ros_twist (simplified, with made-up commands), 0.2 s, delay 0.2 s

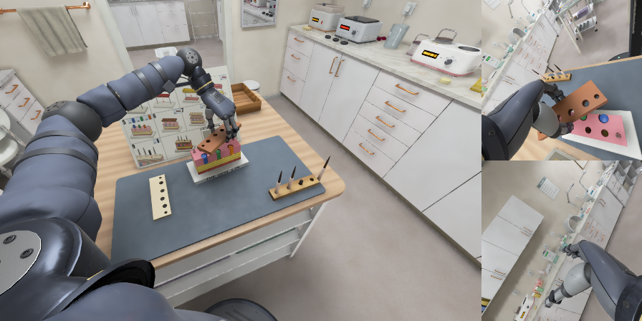R 375 -474 523, 98 -20 0, -20 -97 -11, 96, tips 15 -12 123, 21 106 124, 4 106 125, -13 107 122, -28 104 102. L 535 292 176, -1 0 -100, 13 99 0, 48, tips 15 -13 125, 24 -76 125, 6 -76 125, -10 -43 56, -22 -42 51. Base. Head 25 47. Camera 123 33 558, 62 29 -73, 42 -91 0

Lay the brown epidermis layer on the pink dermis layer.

right_twist: {linear: {x: 0.000, y: 0.000, z: 0.000}, angular: {x: 0.00, y: 0.00, z: 0.00}}
right_gripper: {position: 0.096}
right_thumb: {thumb_x: 0.000, thumb_y: 0.000, thumb_z: 0.000}
right_index: {index_x: 0.000, index_y: 0.000, index_z: 0.000}
right_middle: {middle_x: 0.000, middle_y: 0.000, middle_z: 0.000}
right_ring: {ring_x: 0.000, ring_y: 0.000, ring_z: 0.000}
right_little: {little_x: 0.000, little_y: 0.000, little_z: 0.000}
left_twist: {linear: {x: -0.002, y: 0.040, z: -0.001}, angular: {x: 0.03, y: 0.01, z: -0.73}}
left_gripper: {position: 0.033}
left_thumb: {thumb_x: 0.000, thumb_y: 0.000, thumb_z: 0.000}
left_index: {index_x: 0.000, index_y: 0.000, index_z: 0.000}
left_middle: {middle_x: 0.000, middle_y: 0.000, middle_z: 0.000}
left_ring: {ring_x: 0.000, ring_y: 0.000, ring_z: 0.000}
left_little: {little_x: 0.000, little_y: 0.000, little_z: 0.000}
cmd_vel: {linear: {x: 0.000, y: 0.000}, angular: {z: 0.00}}
head: {pan: 0.00, tilt: 0.00}
